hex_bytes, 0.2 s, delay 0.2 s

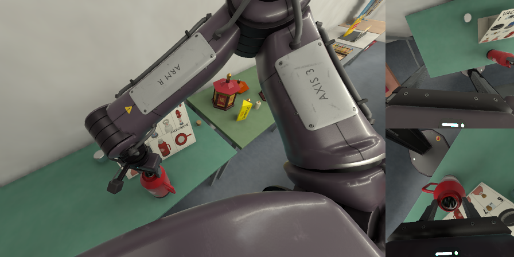R -154 460 160, 0 100 0, -98 0 19, 61. L -537 209 51, 0 100 0, 95 0 31, 110. Base. Head -18 52. Camera 679, 0 79 61, 100 0 0

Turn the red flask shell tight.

7FF7FA8038037FB2EC726800800800800800800000800800800800800
